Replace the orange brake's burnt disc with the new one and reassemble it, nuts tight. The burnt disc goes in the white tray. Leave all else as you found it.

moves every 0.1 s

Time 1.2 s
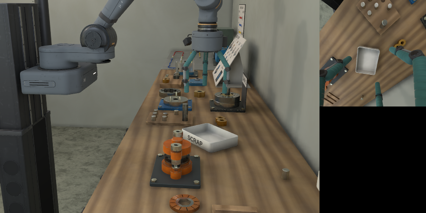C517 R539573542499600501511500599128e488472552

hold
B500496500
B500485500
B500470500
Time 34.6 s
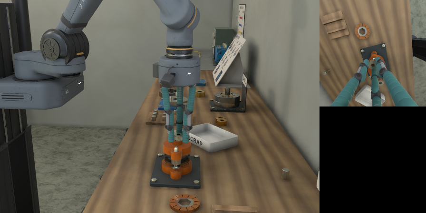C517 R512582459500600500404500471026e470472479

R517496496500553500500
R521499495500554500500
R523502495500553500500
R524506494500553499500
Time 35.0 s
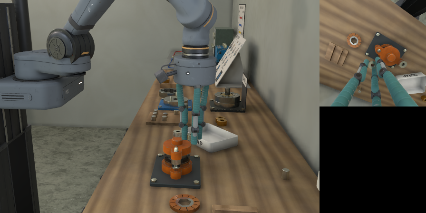C517 R522583457499600501414499551026e477476480

R525510493499553499500
R525514494499554499500
R524519495500554499500
R522524495500554499500
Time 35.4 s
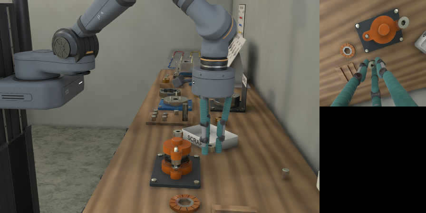C517 R532590454499600501479499598026e487485479

R519530495499553499500
R515535496499551499500
R510536498499540498500
R505533499499528498500
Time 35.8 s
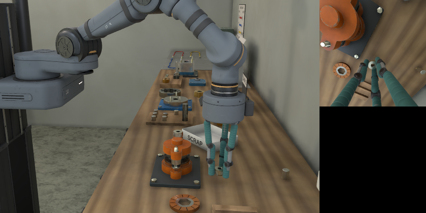C517 R538605453499600500546500589026e495497477

R502524499500514499500
R501514500500504499500
R500506500
hold
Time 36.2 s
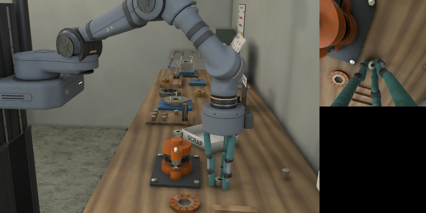C517 R538611453500600500553500585026e497501476

hold
hold
R500500500500500500513
hold
hold
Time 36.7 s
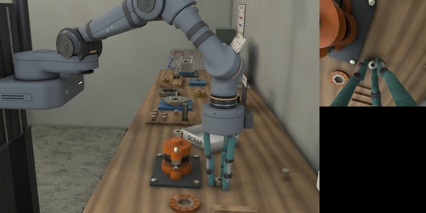C517 R538611453500600500553500585033e497501476

hold
hold
hold
R500488500
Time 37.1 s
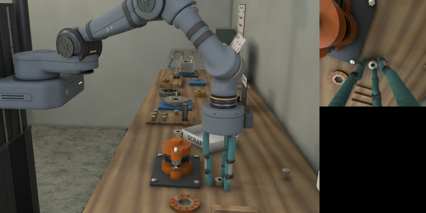C517 R538610453500600500553500585039e497501476

R500475500500502500500
R497465503500516500500
R494461507501531501500
R492462511501541501500
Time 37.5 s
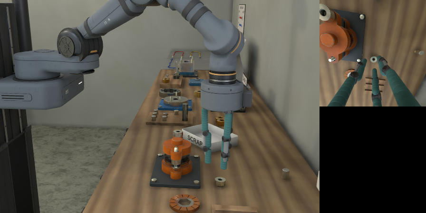C517 R537595454500600500577500564039e493492480

R488466515500547500500
R485471519500549500500
R483475522501550501500
R481481523501550501500
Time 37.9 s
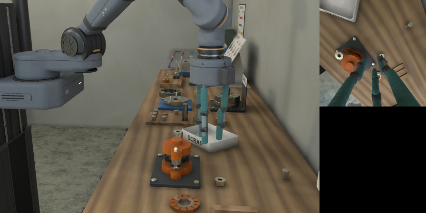C517 R530582463501600500600499494039e486481489

R480485525501549501497
R479489526501549501500
R480492526500549501500
R481495524500549501500
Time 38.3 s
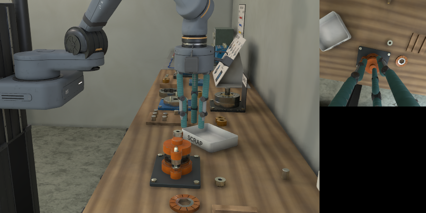C517 R521578474501600500569500427036e479473500

R482498522500549501500
R484502520501550501500
R487504517501549501500
R490507512500544501500
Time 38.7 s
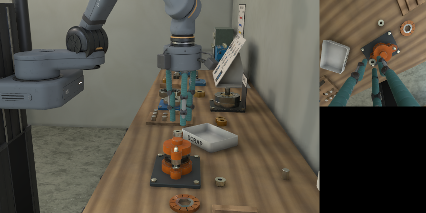C517 R514579483500600501501501400036e475470508

R494508508500537501500
R497506504500523500500
R499502500
hold
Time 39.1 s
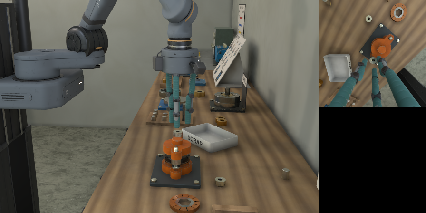C517 R513581484500600500473500404036e474471511

hold
R500505500500516501500
R499511500500531501500
R500515500500527500500
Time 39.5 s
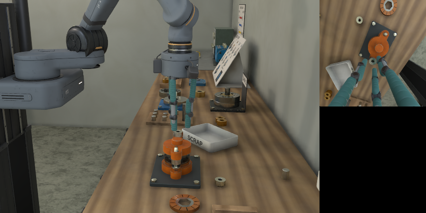C517 R513584484499600501447500415036e476472510

R500516500500516499500
R499514500500508500500
R500511500
R501506500
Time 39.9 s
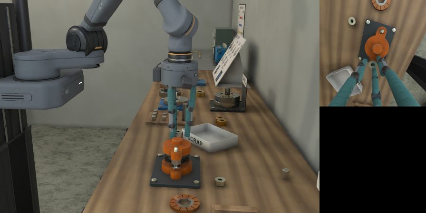C517 R513590484499600501438500421036e478475509

hold
hold
R499500500500500499464
hold
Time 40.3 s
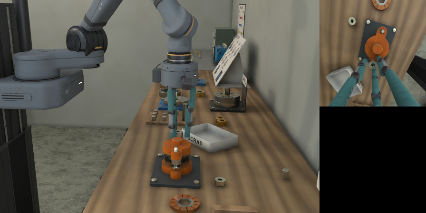C517 R513590484500600501438500421034e478475509

hold
hold
hold
hold
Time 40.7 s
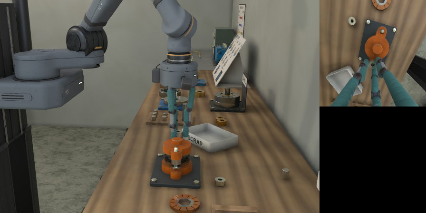C517 R513590484500600501438501421027e478475509

hold
hold
R500500500500495500500
R500500500500475500500
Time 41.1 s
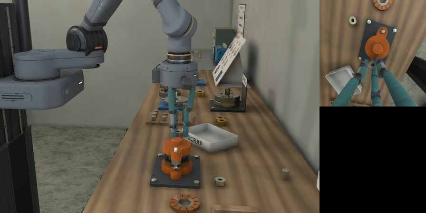C517 R513590484500600501444501417027e478475509

R500500500500452500500
R500500500500443500500
R500500500499441500500
R500500500499442500500
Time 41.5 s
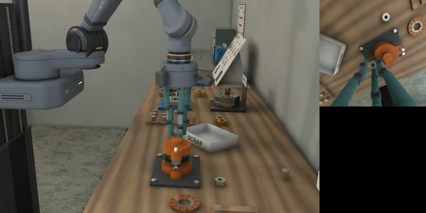C517 R513590484500600501526501404027e478474507

R500500500500442500500
R500500500500441500500
R500500500500442500500
R500500500500442500500
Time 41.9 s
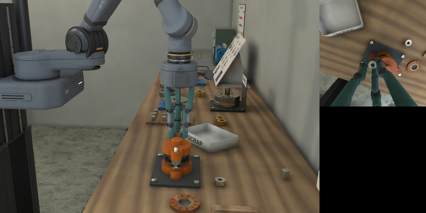C517 R513590484499600501592501460027e479473505

R500500500500442500500
R501500500500442500500
R501500500500442500500
R501500500500442500500
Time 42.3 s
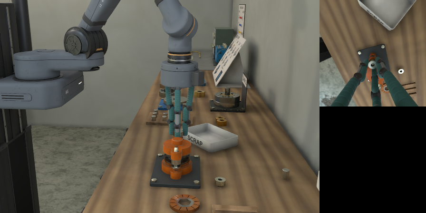C517 R513589484499600501589500546027e479472503

R501500500500442500500
R501500500500442500500
R501500500500442500500
R501500500500442499500
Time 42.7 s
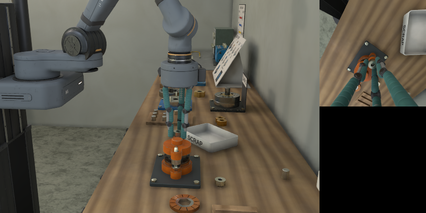C517 R513589484499600500520500598027e478471501

R501500500500442499500
R501500500500442500500
R501500500500442500500
R501500500500442500500e499499498
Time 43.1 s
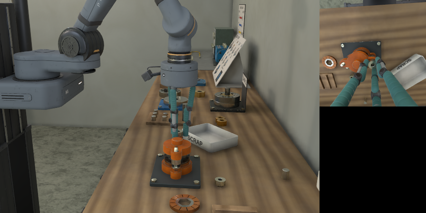C517 R512589484499600500436499577027e478470498

R501500500500442500500
R501500500500442500500
R501500500500442500500
R501500500500442500500
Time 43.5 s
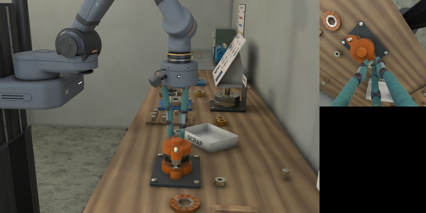C517 R512589484499600500400499498027e477470497

R501500500500442500500
R501500500500442500500
R501500500500446500500
R501500500500467500500
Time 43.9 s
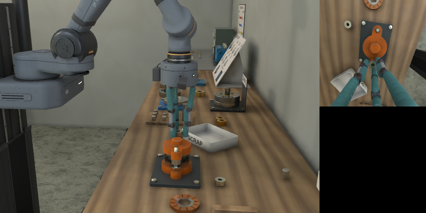C517 R512589484499600500433500426027e476470494

R501500500500489500500
R501500500500498500500
hold
hold
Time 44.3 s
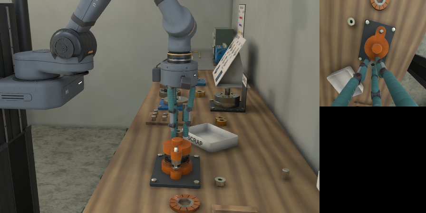C517 R512589484499600500436500423027e476470494

R501500500500505500510
R501500500500512500508
R500500500500530500500
R499500500500548500500
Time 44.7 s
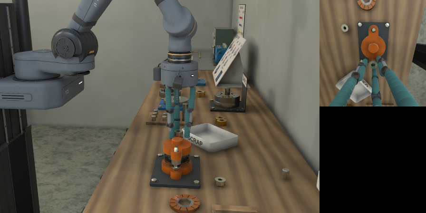C517 R513589484500600500415500448035e476470494

R500500500500556500500
R500500500500557500500
R500500500500556500500
R500500500500556500500
